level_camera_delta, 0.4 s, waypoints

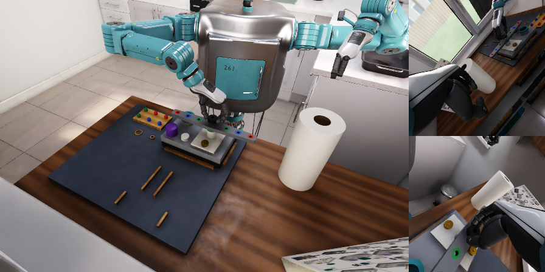R 39 488 613, 0 100 0, 95 0 -32, 26, tips 15 26 124, 24 67 125, 6 68 125. L 426 370 683, 0 100 0, 62 -1 79, 12, tips 17 -27 106, 18 -66 108, 7 -43 74. Base. Camera 650, 2 68 73, 100 -2 0

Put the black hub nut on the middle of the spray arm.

R500510500500500500485t501512497i499494498m500495498 L500500500500500500501t500500500i501500500m500500500 B500500500
